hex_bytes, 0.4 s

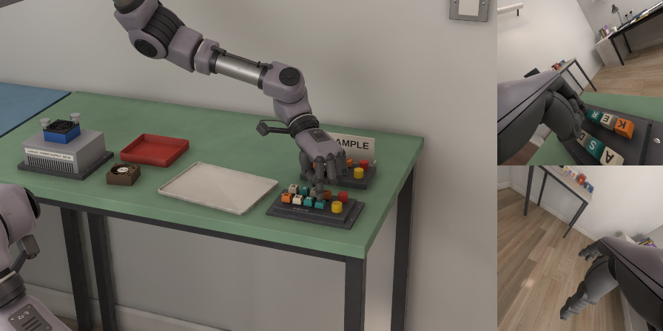R -237 669 741, 0 100 0, 84 0 -54, 96, tips 15 -12 123, 26 105 124, 5 106 125, -16 106 122, -40 102 103. L 124 813 1487, 11 93 -35, -45 36 82, 0, tips 21 -44 81, 20 -46 124, 5 -43 75, -11 -40 66, -27 -38 59. Base. Camera 860, -1 45 89, 100 3 0

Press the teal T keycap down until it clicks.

8008008008008008000008008008008008008008008008008008008008008008007FB85F868800800800FFF8008008007FB7EF808800800800800800800800800800800800800
